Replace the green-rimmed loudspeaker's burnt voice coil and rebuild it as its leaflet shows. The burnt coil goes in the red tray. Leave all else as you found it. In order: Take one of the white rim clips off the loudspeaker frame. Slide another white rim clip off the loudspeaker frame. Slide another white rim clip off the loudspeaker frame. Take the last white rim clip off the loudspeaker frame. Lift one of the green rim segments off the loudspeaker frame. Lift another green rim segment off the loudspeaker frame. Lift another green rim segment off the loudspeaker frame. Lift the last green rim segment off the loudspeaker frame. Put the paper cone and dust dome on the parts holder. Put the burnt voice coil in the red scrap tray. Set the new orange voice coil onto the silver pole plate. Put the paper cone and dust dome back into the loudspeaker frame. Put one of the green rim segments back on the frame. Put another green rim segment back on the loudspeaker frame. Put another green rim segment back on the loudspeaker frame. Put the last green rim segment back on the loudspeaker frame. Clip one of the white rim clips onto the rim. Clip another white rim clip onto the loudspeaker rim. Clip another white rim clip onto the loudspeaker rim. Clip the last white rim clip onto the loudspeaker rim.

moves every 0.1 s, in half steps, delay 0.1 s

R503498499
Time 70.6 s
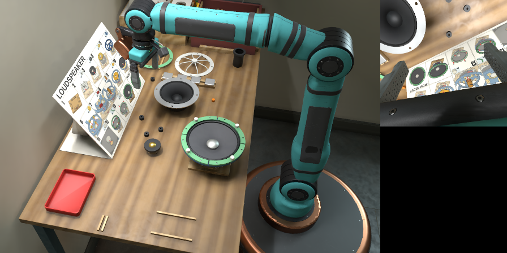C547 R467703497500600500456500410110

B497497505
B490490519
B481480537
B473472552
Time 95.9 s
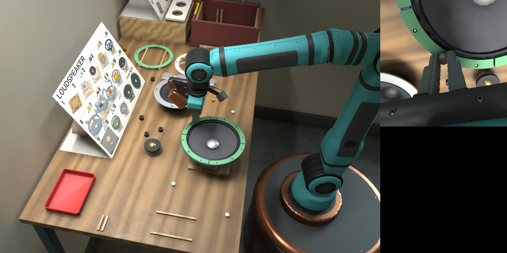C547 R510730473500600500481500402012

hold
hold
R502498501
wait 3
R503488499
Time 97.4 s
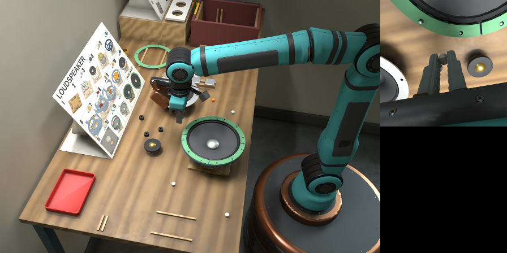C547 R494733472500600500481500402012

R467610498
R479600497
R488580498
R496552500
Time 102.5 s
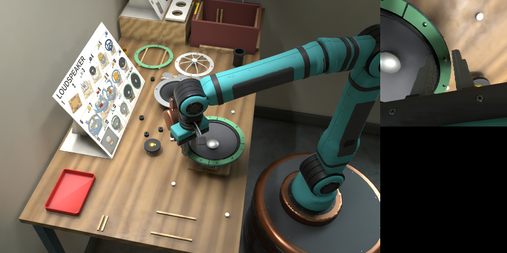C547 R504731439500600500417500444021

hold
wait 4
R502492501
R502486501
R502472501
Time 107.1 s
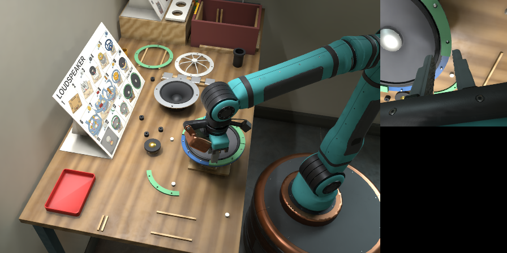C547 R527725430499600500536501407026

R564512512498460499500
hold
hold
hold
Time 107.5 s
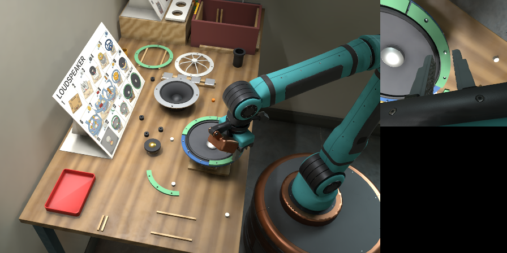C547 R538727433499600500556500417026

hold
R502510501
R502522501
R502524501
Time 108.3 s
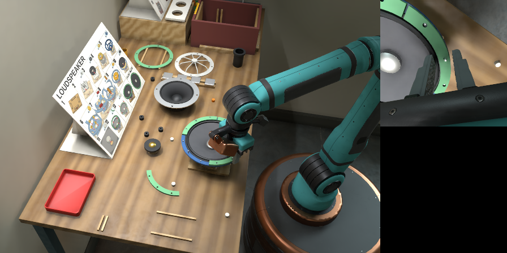C547 R538731433500600499556500417026

R502500501502500501474
hold
hold
hold
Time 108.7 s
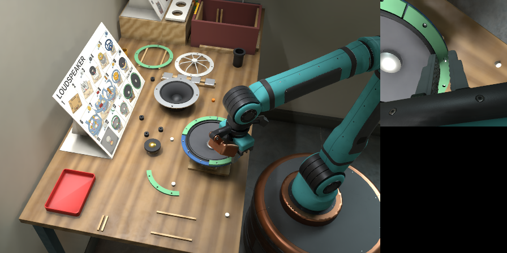C547 R538731433499600500556501417015

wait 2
R502498501
R502494501
R502486501
R502472501
R501462494500498500500
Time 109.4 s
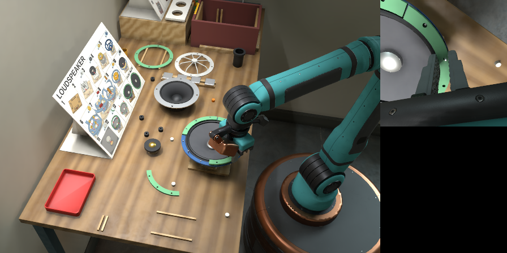C547 R538729433499600500556500417015

R500460468500490500500
R496464436500480500500
R492482402500470500500
R490506385498466499500
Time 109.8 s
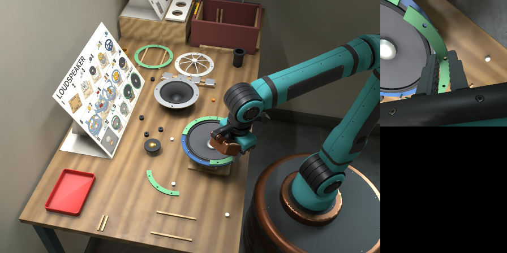C547 R537723424499600501564501423015

R493544393498468499500
R494580416498476499500
R498610451498484499500
R499624477
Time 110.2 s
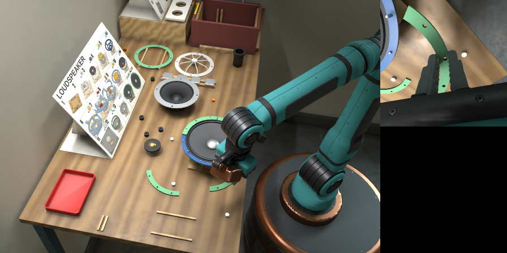C547 R536734409500600501575500434015

R501616494
R503596499
R504564502
R504536502
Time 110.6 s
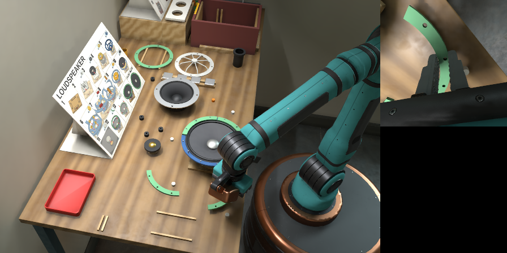C547 R535752408500600500576500435015

hold
hold
hold
R502498501500500500511
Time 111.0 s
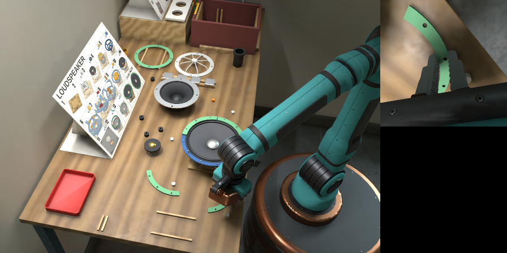C547 R536754408500600500576500435015

hold
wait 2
R502496501
R502486501
R502472501
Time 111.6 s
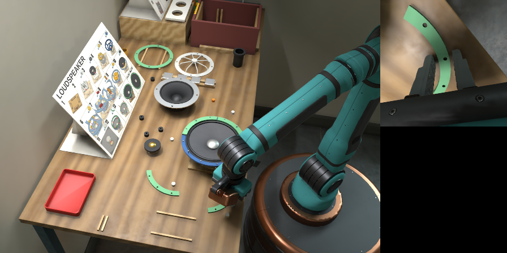C547 R536753408500600500576500435026

R502444501
R501420503
R500398509500502500500
R495386522
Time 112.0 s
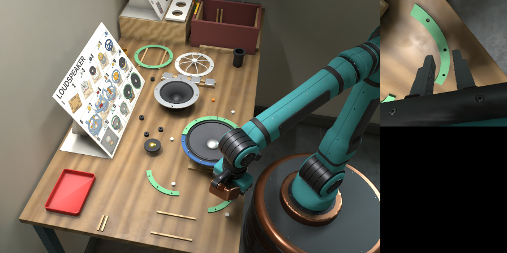C547 R535742408500600500576500434026

R486394547500506500500
R475410575500508500500
R465440600500512500500
R460464613502512501500
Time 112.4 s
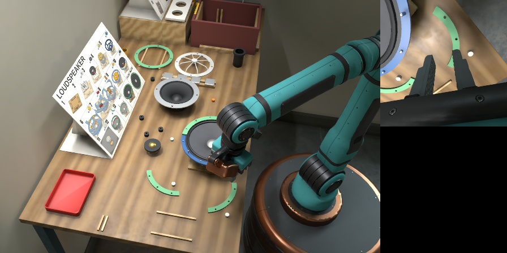C547 R532727418500600499573499431026

R457484620502514501500
R456494622502514501500
R455498623502514501500
R455500623502514501500
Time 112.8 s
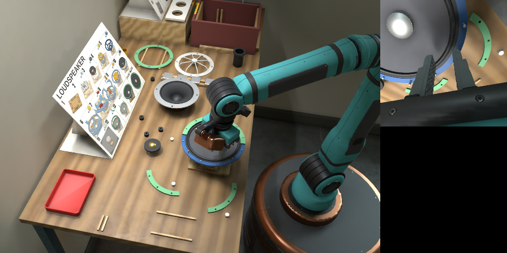C547 R524725438500600499567499426026

R455500623503514499500
R454500625503514499500
R455498623502514501500
R457500620502514501500
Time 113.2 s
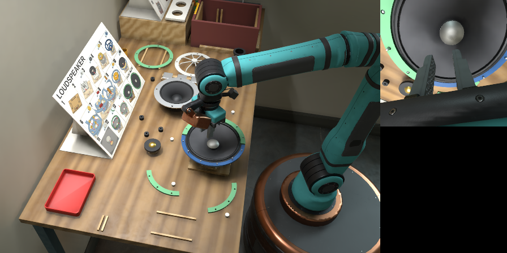C547 R516725459500600499561499421026

R465508600502510501500
R475514573503508499500
R487512541
R495506518502502501500
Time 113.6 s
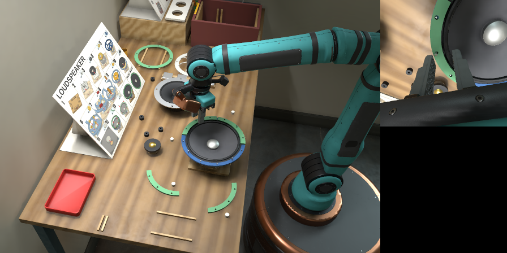C547 R511726472500600499556499417026

R499502506
hold
hold
hold
hold
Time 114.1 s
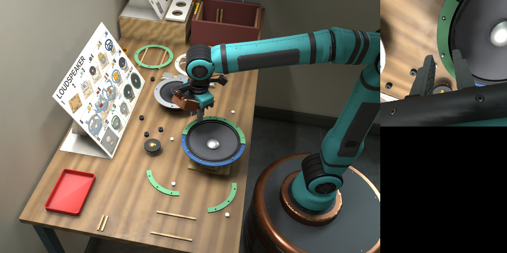C547 R510727473500600500556500417026

hold
R501498498
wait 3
R503510499
R503522499
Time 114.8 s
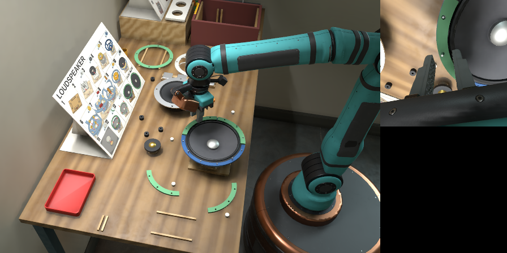C547 R510727473500600500556500417026

R503524499
R503518499
R503508499
hold
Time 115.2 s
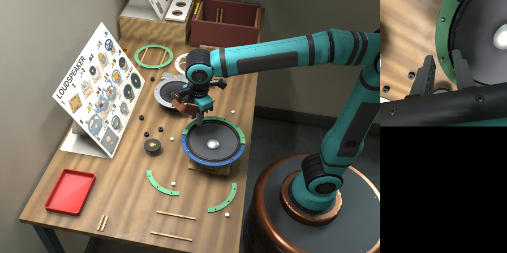C547 R510731473500600500556500417026

hold
R502500501500500500474
hold
hold
hold
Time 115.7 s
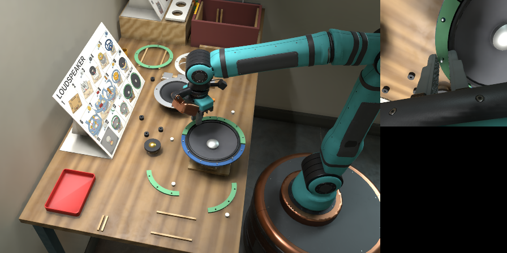C547 R510731473500600500556500417015

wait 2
R502496501
R502490501
R502480501
R503466499
R489460491
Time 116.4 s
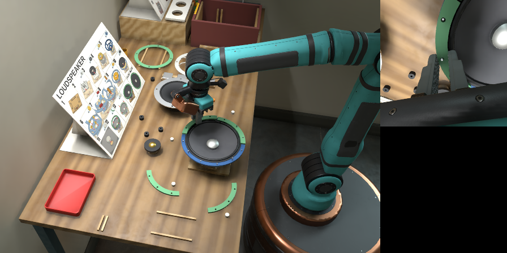C547 R510728473500600500556500417015

R464464478
R432474462
R409488450
R395496442
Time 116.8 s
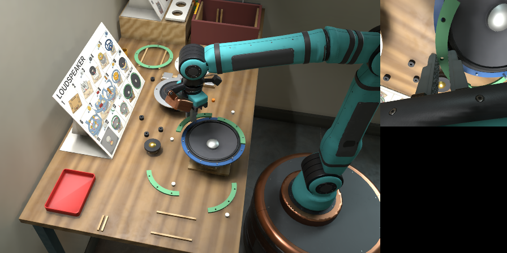C547 R501724468500600500556500417015

R391500440
R390506439
R391514440
R393526441
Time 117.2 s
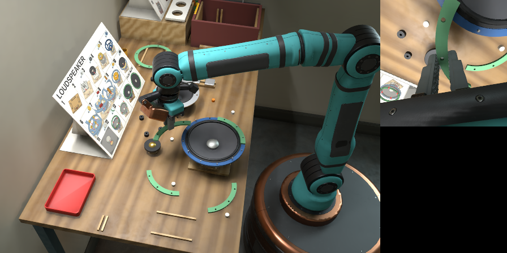C547 R482725457500600500556500417015

R397540443
R400552445
R404562447
R414574453
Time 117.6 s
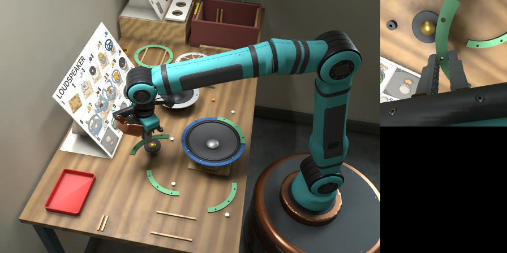C547 R465733448500600500556500417015

R428588460
R449592472
R470586484
R486566492
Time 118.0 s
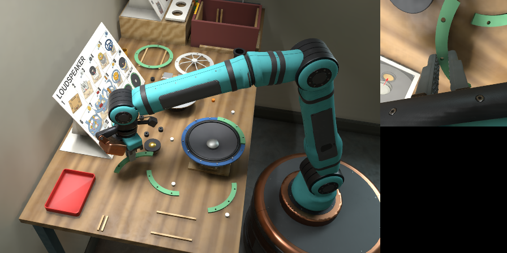C547 R455748442500600500556500417015

R496540498
R500520500
hold
hold
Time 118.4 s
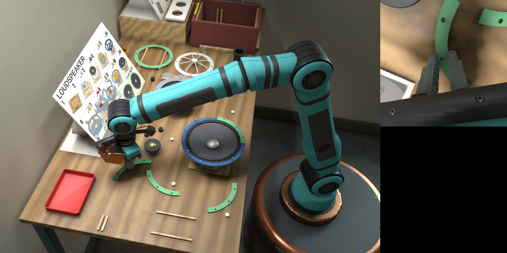C547 R454754442500600500556500417015

hold
R502498501500502500511
hold
hold
hold
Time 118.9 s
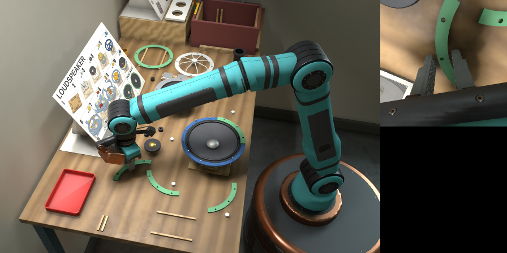C547 R454754442500600500556500417026

R502490501
R502478501
R513462505500504500500
R535448510500516500500
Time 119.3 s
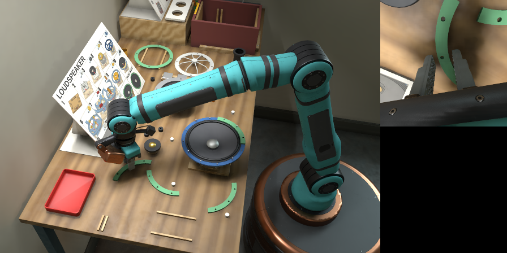C547 R454751442500600500555500417026

R563436519500528500500
R586430522500542500500
R601428528500548500500
R607428529500552500500
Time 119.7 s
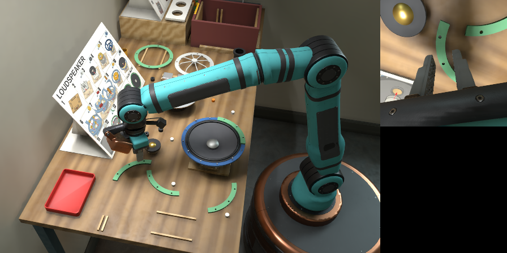C547 R466741445500600500537500407026

R611430531500554500500
R612432530500556500500
R615438532500556500500
R620448532500558500500
